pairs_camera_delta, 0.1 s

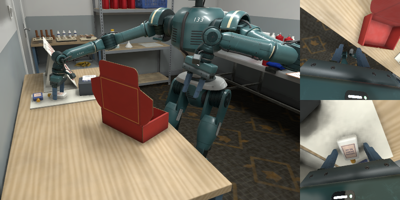R -507 -31 1293, -18 89 42, -6 41 -91, 80. L 151 -31 865, -27 89 37, -72 -44 54, 40. Base. Camera 517, 1 -92 -40

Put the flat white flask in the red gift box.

R: position x=+0 y=-1 z=-1 grip=-40 | L: position x=+0 y=+0 z=+0 | base forward=+0 left=+0 turn_left=+0.0
